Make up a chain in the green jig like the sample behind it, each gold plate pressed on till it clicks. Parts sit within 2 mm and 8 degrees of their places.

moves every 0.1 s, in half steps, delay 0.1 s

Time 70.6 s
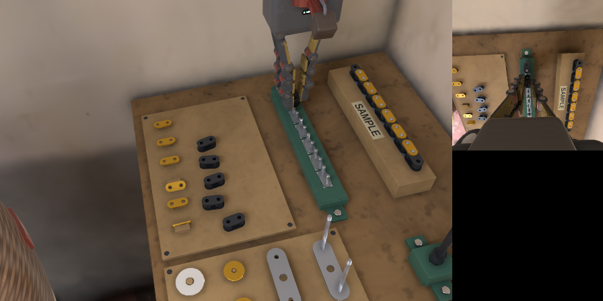C550 R518613377500600500597500523014e464460341

R500502498
R498504498
R498506500
hold
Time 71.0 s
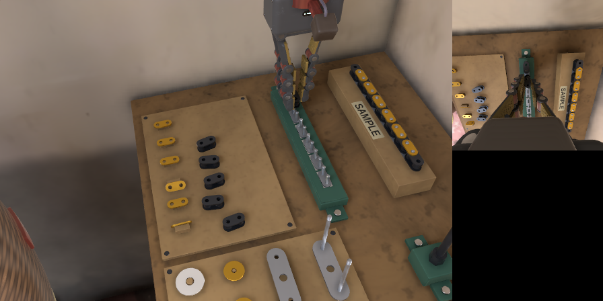C550 R518613377500600500597499523014e465461341

hold
R497500497
R497496497
R497494497
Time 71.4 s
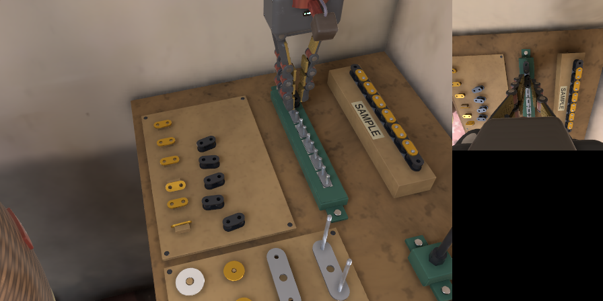C550 R518613377500600500597500523014e465461341

hold
hold
hold
R500498500
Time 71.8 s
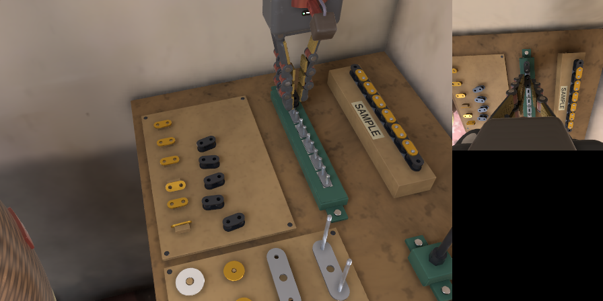C550 R518613377500600500597500523014e464460341

R500500500
R498502498
R498504498
hold
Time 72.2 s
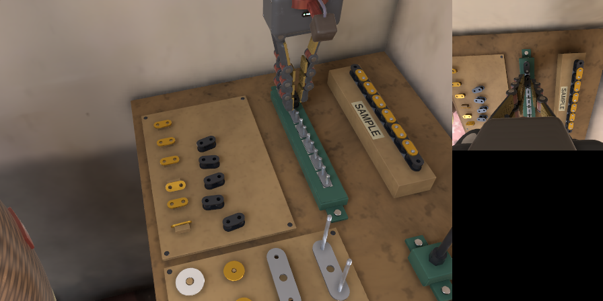C550 R518614377500600500597500523014e465461341

hold
hold
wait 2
R498506498
R500512498
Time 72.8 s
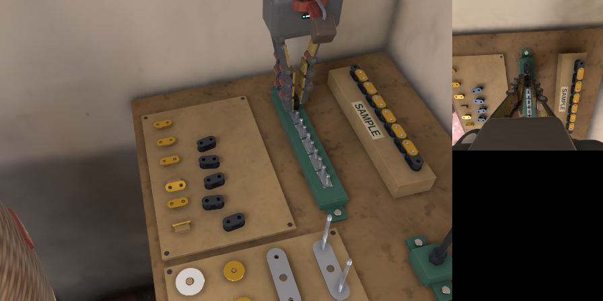C550 R518615377500600500597500523014e465462341

R500514498
R500508500500498500510
R498502500500498500509
hold
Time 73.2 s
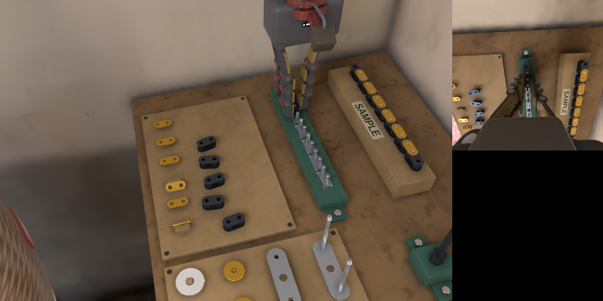C550 R518617377500600500597500524014e466464342

hold
R498498498
hold
R498494498
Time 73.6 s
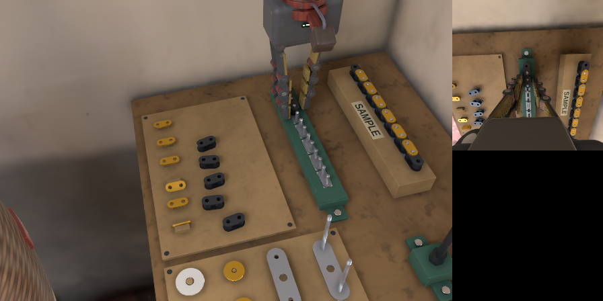C550 R518618377500600500597500524023e466464342

R498476498
R497462497502504500500
R484464490502520500500
R465478482500538500500
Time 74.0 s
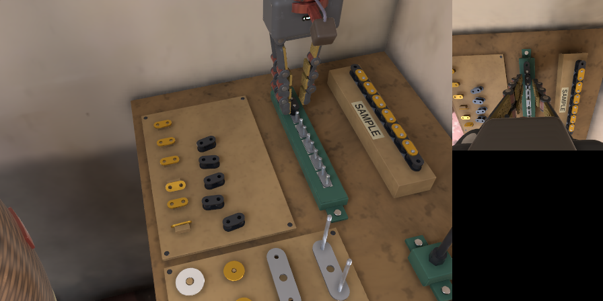C550 R517612376500600501598500518023e464459340

R454486478498550500500
R446490476500558500500
R440494475500566500500
R435496470500572502500
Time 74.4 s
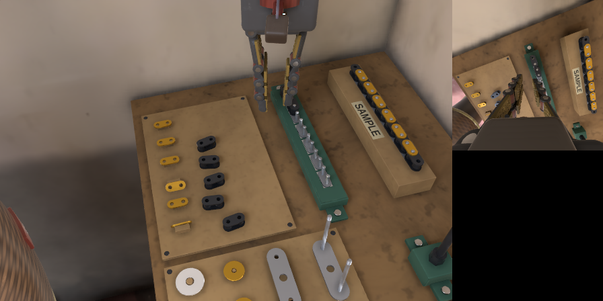C550 R506610371501600501597499475023e458453338

R433500469500574502500
R433504469500574500500
R438508472500570500500
R444510474500562502500
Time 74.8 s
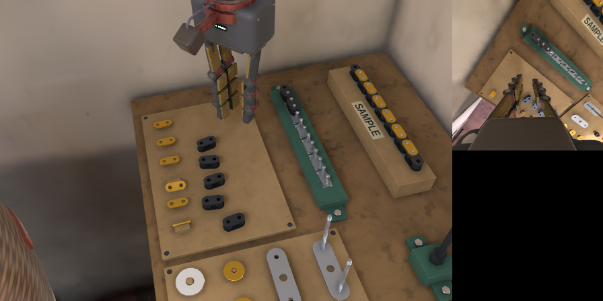C550 R493611366501600501574500433023e452449336

R452512477500554502500
R459514481500546500500
R476516487500526500500
R491516494
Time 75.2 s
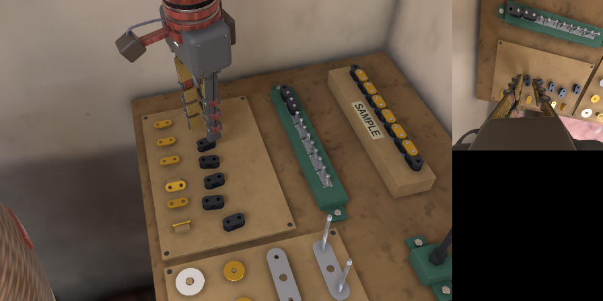C550 R484615362501600500544500410023e450450337

hold
R500500498
hold
hold
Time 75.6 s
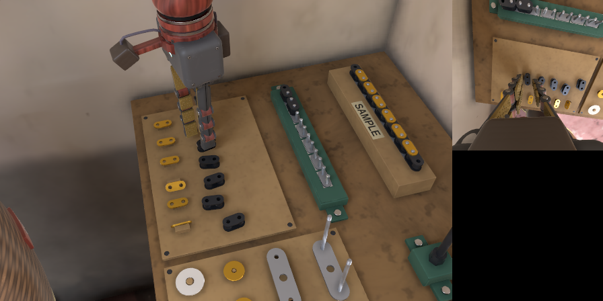C550 R483617361501600500544500410023e451451337

R500506498
R500514498
R500516500
R500510500
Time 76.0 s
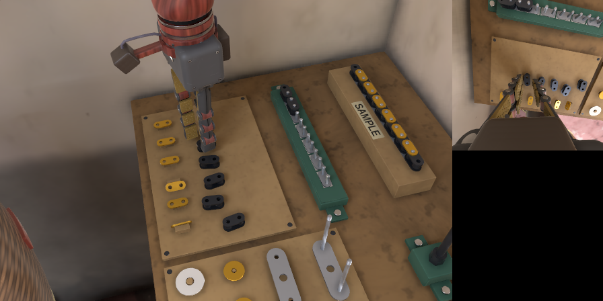C550 R484620362501600500544500410023e453453338

R498504498
R499500496502500500487
hold
R498498498500500500500
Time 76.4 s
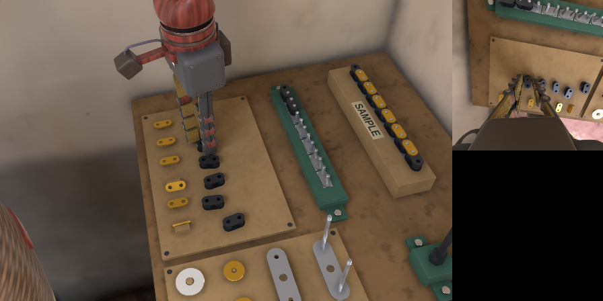C550 R484621361501600501544501410023e453454338

hold
hold
hold
hold
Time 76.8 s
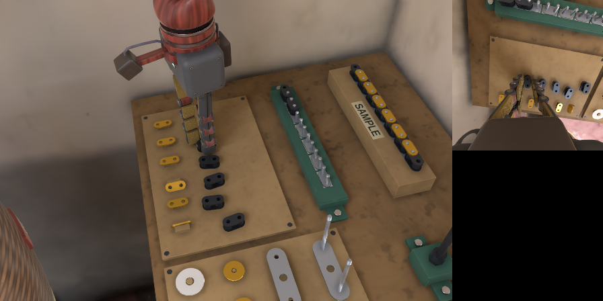C550 R483621362501600501544500410015e453454339

hold
R498496498500500500496
R498496498500500500505
hold
R500498498
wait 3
R498476498
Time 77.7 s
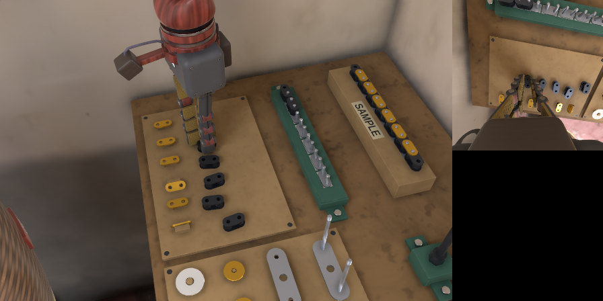C550 R484621362501600500544500410014e453454339

R502456498500498500500
R518456502500482500500
R534468505500464500500
R547478508500450500500
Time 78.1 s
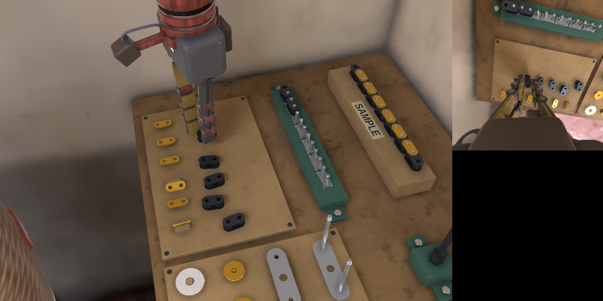C550 R487613362501600501555500417014e451449336

R555480512500442500500
R563480512500434500500
R567482512500428500500
R569486513500426498500
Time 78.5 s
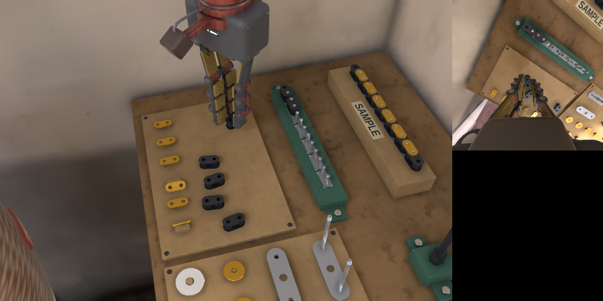C550 R500609365500600500588501452014e455450335

R569492513500426498500
R563498512500430498500
R557504510500438498500
R549508509500446498500
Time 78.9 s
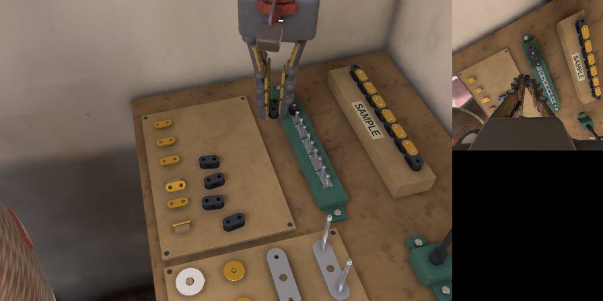C550 R513609368500600500600500497014e462455335

R541508509500454498500
R522512505500474498500
R504514499
Re516510510
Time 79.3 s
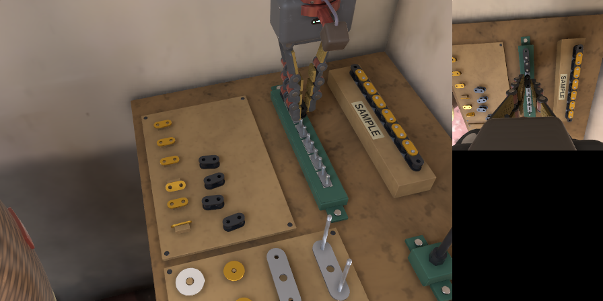C550 R520613369500600500597499523014e465460336

R496500499500500500500
hold
hold
hold
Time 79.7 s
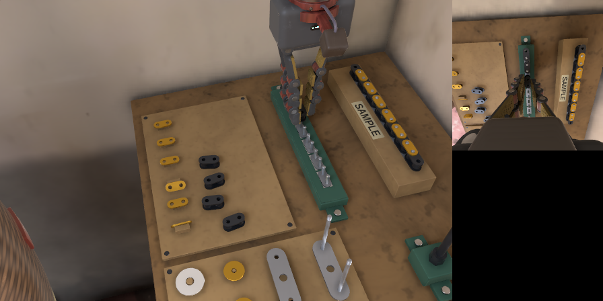C550 R520613369500600500597500523014e466460337

R498496498
hold
hold
R498496500
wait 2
R498496498
hold
R498500498
R497502497
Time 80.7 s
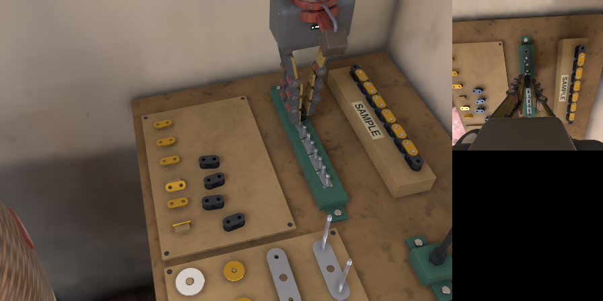C550 R520613369500600500597500523014e466459337

R498504498
R498502500
hold
hold
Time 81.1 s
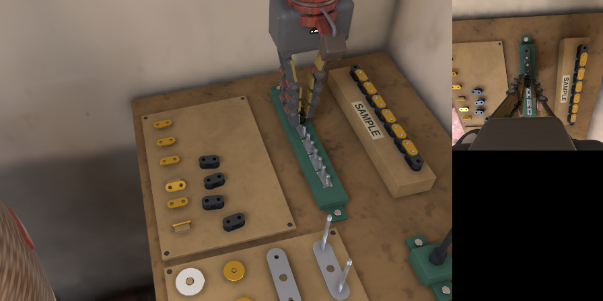C550 R520614369500600500597500523014e466460337

hold
hold
hold
R498504498
R498512498
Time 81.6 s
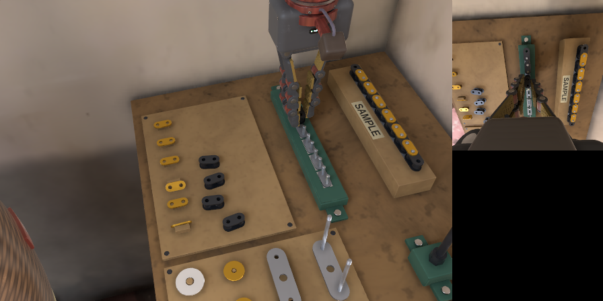C550 R520614369500600500597500523014e466460337

R498514500
R500510500502498500510
R498504498502498500509
R498498498500500500500
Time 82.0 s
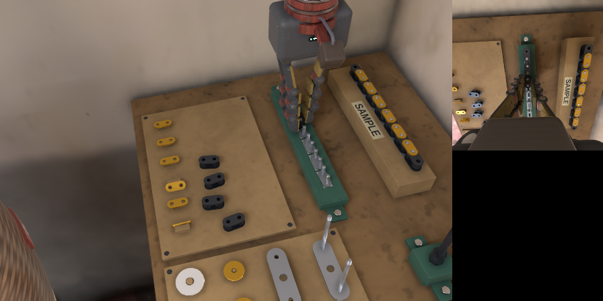C550 R520618369500600501597500524014e468462338

hold
hold
hold
R498494498
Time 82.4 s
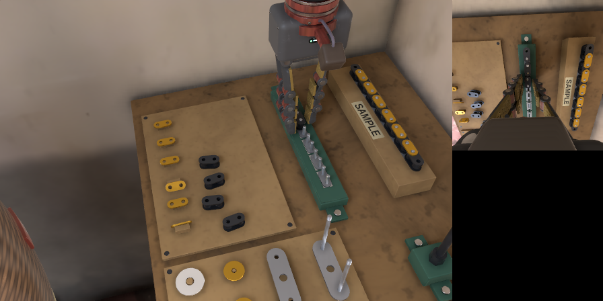C550 R520617369500600500597500524023e468462338

R498478498
R497462497500504500500
R484464488500520500500
R467476474500538500500
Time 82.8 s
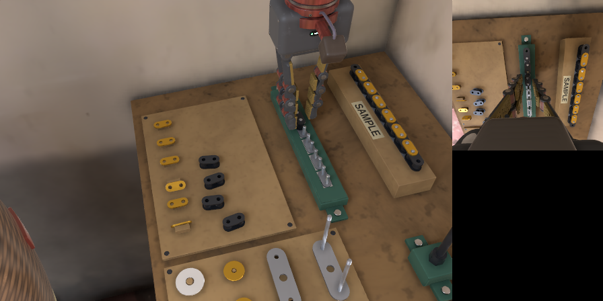C550 R519612368500600501598500518023e465458336

R455486464500552500500
R449488460500562500500
R442492455500570500500
R439496452500576500500
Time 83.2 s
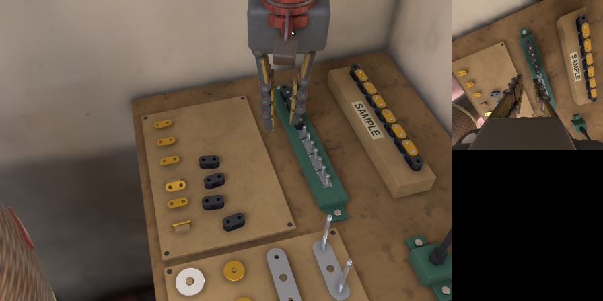C550 R508610360501600501596499473023e459452332

R435500451500578502500
R437504452500578502500
R440508454500572502500
R448512458500566502500
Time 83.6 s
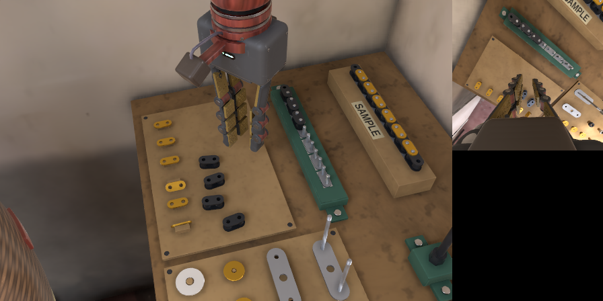C550 R495611350501600501566500425023e455448327

R453514463500558500500
R461514471500548500500
R475516482500528502500
R493516492
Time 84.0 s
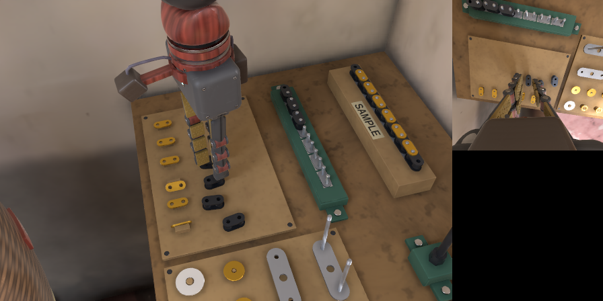C550 R487615344501600501537501407023e454448326

R500510498
hold
hold
hold
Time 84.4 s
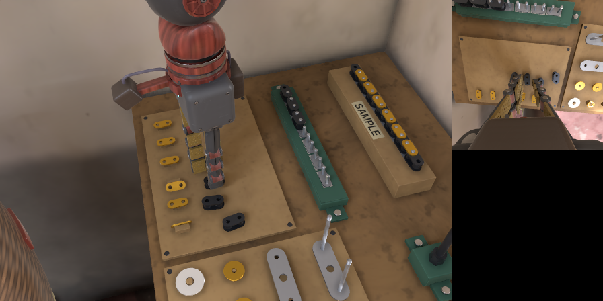C550 R487617344500600501536501407023e456449326

R498502500500498498500
R500510500
R498512500500498500500
R498508498
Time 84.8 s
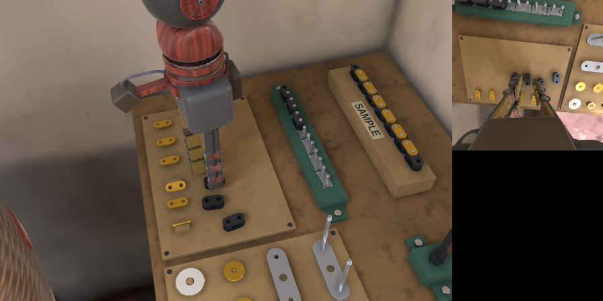C550 R487619344501600501537500407023e457451327

R498504498
R498502498500500500487
hold
hold
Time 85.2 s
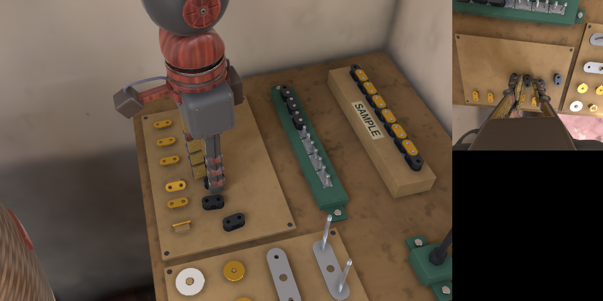C550 R487620344501600501538500407023e457452327

hold
hold
hold
hold
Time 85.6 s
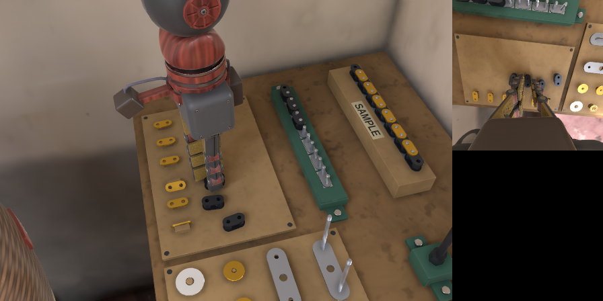C550 R487620344501600501538500407015e457452327

R498496500500500500495
hold
hold
hold
R500498498
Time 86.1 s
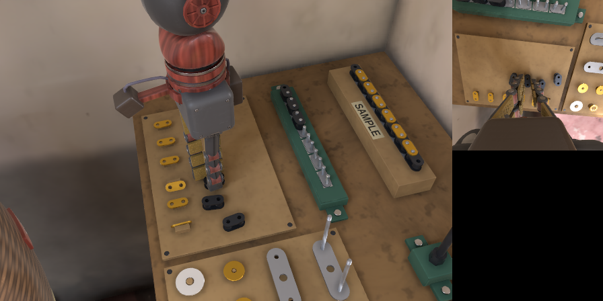C550 R487620344501600501538500407014e457452328

hold
hold
hold
R498476500
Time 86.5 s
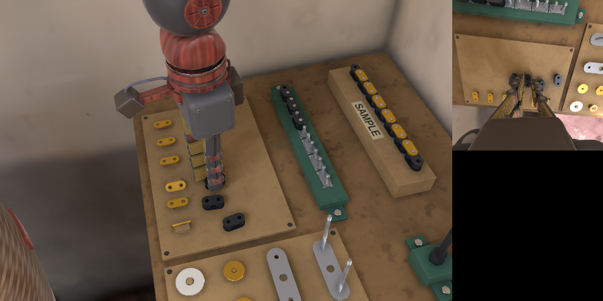C550 R487620344501600501538500407014e457452327

R500456500500496500500
R515456507500480500500
R532468515500462500500
R546476522500448500500
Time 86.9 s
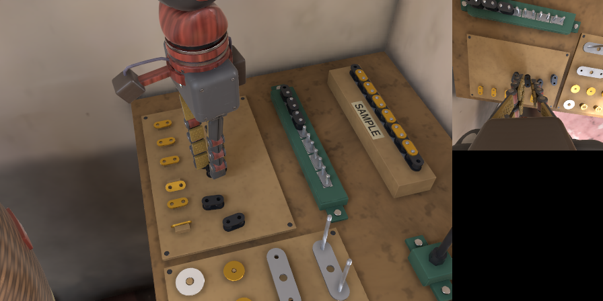C550 R492612346501600501555500417014e454447326

R554478526500440500500
R559480529500432500500
R563482530500426500500
R565488530500422498500
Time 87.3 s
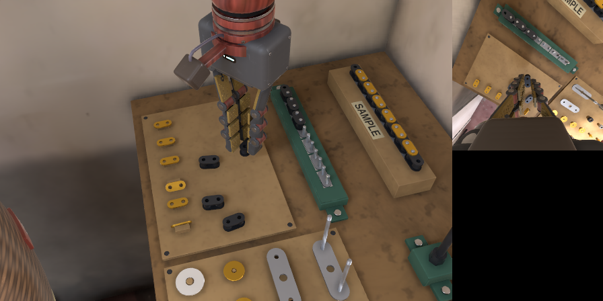C550 R505608353500600500590500456014e457449327

R565490532500422498500
R559498529500428498500
R554504526500436498500
R546508522502444498500
